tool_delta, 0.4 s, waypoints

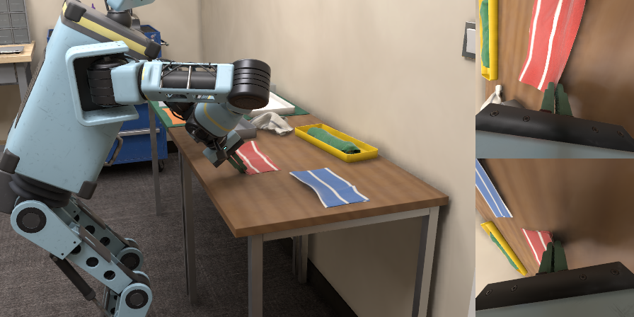R 4 584 1549, 54 78 32, -75 62 -24, 2. L -56 583 1749, 64 77 5, -74 63 -24, 5. Base. Camera 1381, 0 34 94, 100 1 0

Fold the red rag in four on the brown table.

R500494497500500500512 L500495497500500500510
